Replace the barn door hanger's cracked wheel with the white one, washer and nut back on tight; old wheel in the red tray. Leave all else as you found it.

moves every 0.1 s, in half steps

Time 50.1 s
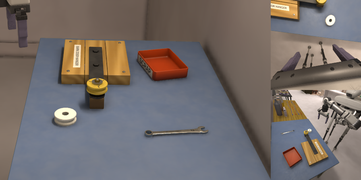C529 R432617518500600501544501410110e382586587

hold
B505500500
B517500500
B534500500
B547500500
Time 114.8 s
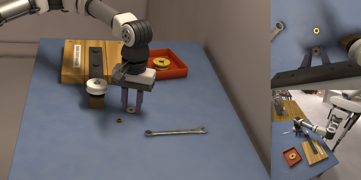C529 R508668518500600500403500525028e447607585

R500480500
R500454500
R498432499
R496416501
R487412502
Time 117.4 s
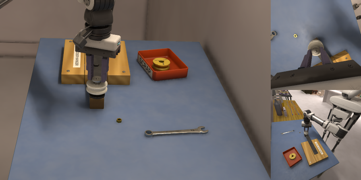C529 R483648524500600500403500526028e430595596

R499512502
R500512500
R500510500
hold
hold
R499502502500500500510
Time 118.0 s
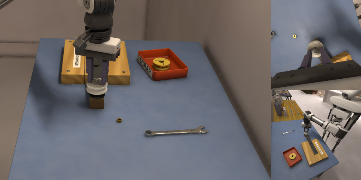C529 R483649524500600500403500526028e430596596

R499502502500500500509
hold
R500500500
R500494500
R500484500
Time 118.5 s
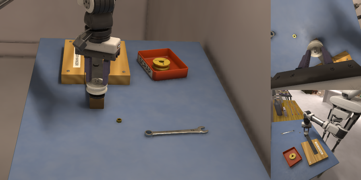C529 R483649524500600500403500526037e430596596

R501468498
R502454494
R512460485500498500489
R525480471500496500500
R543500452500496500500
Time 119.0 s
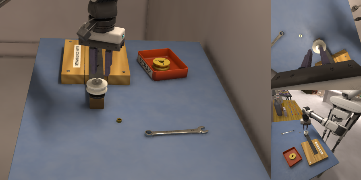C529 R487641519500600500403500524026e433592592

R555512435500496500500e565504445
R556530433500494500500
R549554441500494500500
R536570460
R521578478499498497500
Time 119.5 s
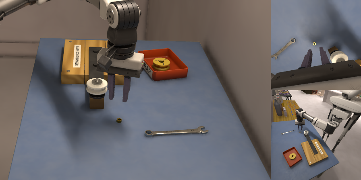C529 R499653505499600501402499521026e448595579

R509570493
R503548499
R500526500
hold
R499502502
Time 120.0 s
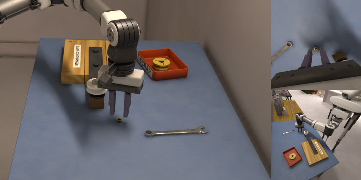C529 R500662505500600500402500520026e450600579

hold
hold
R500500500
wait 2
R502508501
R503518499
R503522499
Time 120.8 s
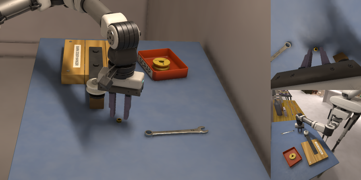C529 R500665505500600500402500520026e450601580

R500522500
R500518500
R500514500
R500508500
R500504500
R500504500500500500474
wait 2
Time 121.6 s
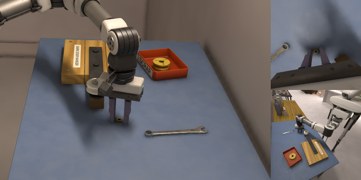C529 R500668505500600500402500520026e450603580

hold
hold
hold
hold
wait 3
R502494501
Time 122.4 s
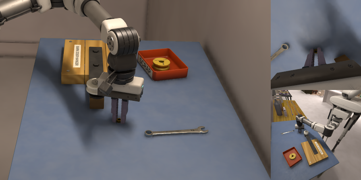C529 R500668505500600500402500520012e450603580

R500480500
R500454500
R498432499e495476496
R497416503
R492414510
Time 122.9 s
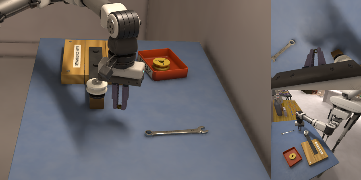C529 R500655505501600500402501520012e449597579

R476426525
R462444541
R449466560
R441484568
R446498561
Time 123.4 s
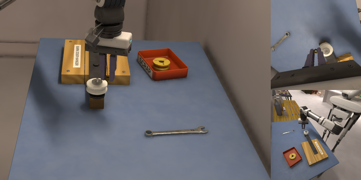C529 R489642517501600500402501520012e436591590

R460508547e456512539
R477516528
R490520511
R497514503
hold
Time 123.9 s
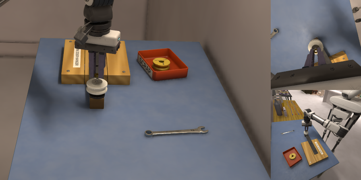C529 R483645524500600500402500520012e429593596

hold
hold
R501504498
R501510498
R501512498
R500512500
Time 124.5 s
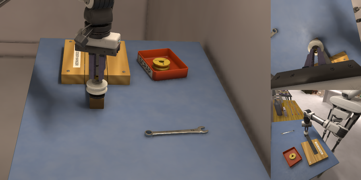C529 R483646523500600500402500520012e430594596

R500508500
hold
hold
R500502500502546501500
R500502500502594501500
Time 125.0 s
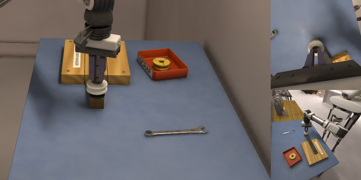C529 R483647523500600500405500532012e430595596

R500502500500614500500e515544505
R500502500500614500500
R499502502500614500500
R500502500500614500500e502506501
R500502500502616501500
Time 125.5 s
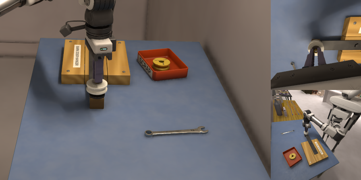C529 R484647523500600500479500598012e433603597

R500502500500616500500e500500500
R499502502500614500500e497498501
R499502502501614498500e501500498
R499502502502614501500e498494499
R499502502502614501500
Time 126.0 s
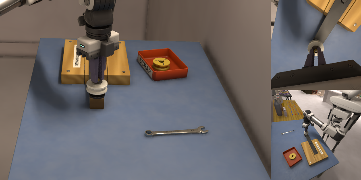C529 R484647523500600500574500567012e433603596

R499502502501614498500e500502500
R499502502501614498500e497496501
R499502502503614499500
R499502502502614501500e497496501
R499502502500614500500e498496499
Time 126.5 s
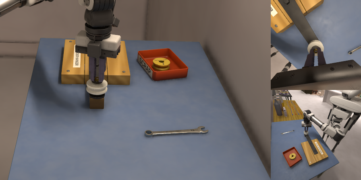C529 R483647523500600500595500469012e433604597

R499502502501614498500e499506502
R499502502502614501500e500498500
R499502502502614501500
R499502502501614498500e496492501
R499502502501614498500e496492501
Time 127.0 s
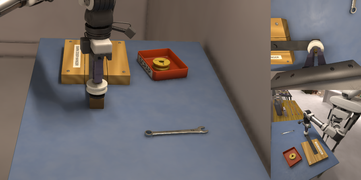C529 R483647523500600500521500402012e433604597

R499502502503614499500
R499502502502606501510
R499502502502568501508
R499502502500526500500
R500502500500504500500
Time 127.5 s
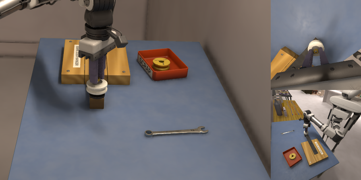C529 R483648524500600500451500413020e434607597

R500500500500492500500
R500498500500450500500
R500498500500408500500
R501498498500386500500
R501498498500382500500
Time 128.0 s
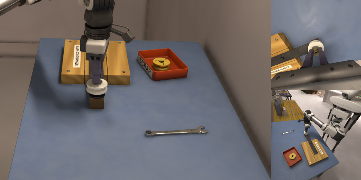C529 R483648523500600500505500400020e433602597

R502498501500380500500
R502498501500380500500
R500498500498380499500
R500498500498380499500e492482497
R500498500498382499500e494488498
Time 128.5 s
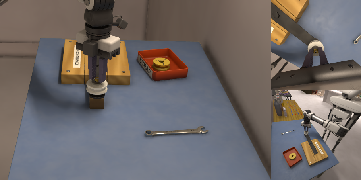C529 R483647523500600500591500459020e429593595

R501500498500382500500e502504501
R500500500500380500500
R500500500497380501500e502506501
R500498500498380499500e499502502
R500500500498382499500e504510501
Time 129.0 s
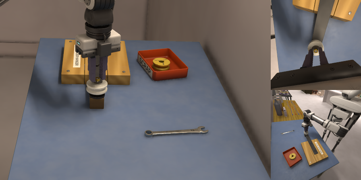C529 R483647523500600500579500562020e429593595

R500500500500382500500e501498498
R500502500500380500500e501498498
R500500500500380500500e499494497
R500500500498382499500e500502500
R500500500498382499500e500500500
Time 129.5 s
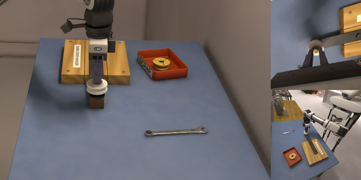C529 R484647523500600500482500598020e429593595

R500500500499380502500e502502501
R500500500499380502500e501498498
R500500500500380500500e502504501
R500500500500380500500e500500500
R500500500500390500480
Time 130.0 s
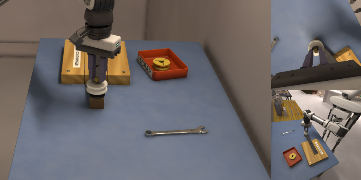C529 R483647523500600500404500529020e430593595

R500500500500430500500
R500500500500472500500
hold
R500500500
hold
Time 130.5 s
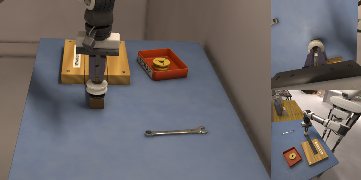C529 R483647523500600500400500498012e428590594

R500500500500510500500
R500500500500550500500
R500500500500592500500e514540509
R500500500500614500500
R500500500500618500500
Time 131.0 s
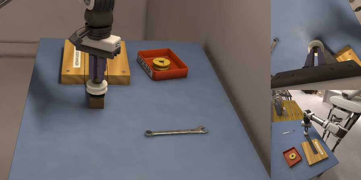C529 R483647523500600500414500551012e431596596

R500500500500618500500
R500500500500620500500e516546504
R500500500500620500500e506518502
R500500500500620500500e500500500
R500500500501618498500e498496499
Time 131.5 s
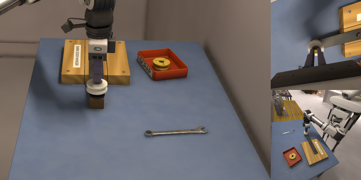C529 R484647523500600500506500600012e433603596

R500500500500618500500e500500500
R500500500500620500500
R500500500501620498500e498494499
R500500500501620498500
R500500500501618498500e498494499
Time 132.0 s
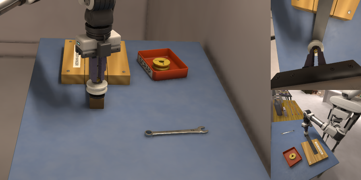C529 R483647523500600500591500541012e433603597

R500500500500618500500e498494499
R500500500500620500500
R500500500501620498500e497498501
R500500500501620498500
R500500500501618498500e498494499
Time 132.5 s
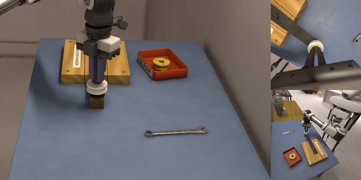C529 R483647523500600500578500438012e433604597

R500500500500620500500e498494499
R500500500500620500500
R500500500501620498500e501498498
R500500500501618498500
R500500500501610498510
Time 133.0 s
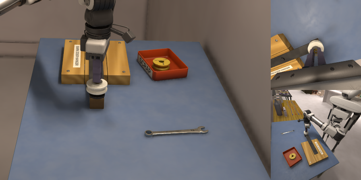C529 R483647523500600500481500402012e433604597

R500500500500572500508
hold
hold
hold
hold
hold
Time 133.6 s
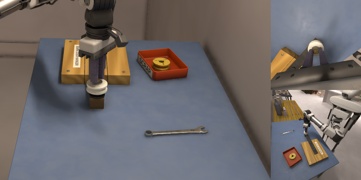C529 R483647523500600500452500412020e434607597

hold
R500500500500452500500
R500500500500404500500e488462498
R500500500500382500500
R500500500500382500500
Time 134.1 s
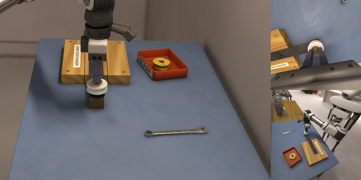C529 R483647523500600500516500401020e432601596

R500500500500382500500
R500500500500380500500
R500500500498380499500e489472496
R500500500498380499500e496492499
R500500500498382499500e500500500
